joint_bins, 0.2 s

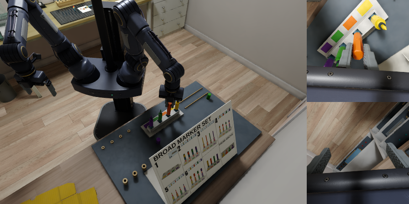R joints -29 8 -16 101 -18 77 18, 390 -200 1077, 0 0 -100, 0 100 0, 110. L joints -47 28 -95 108 15 60 -57, 336 410 990, -1 1 -100, 10 100 1, 20. Torso joints 497. Base. Camera 905 366 1726, -62 -4 -78, -9 100 2

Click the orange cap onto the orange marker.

128 128 128 128 128 128 128 255 129 128 129 128 128 128 128 72 128 128 128 128
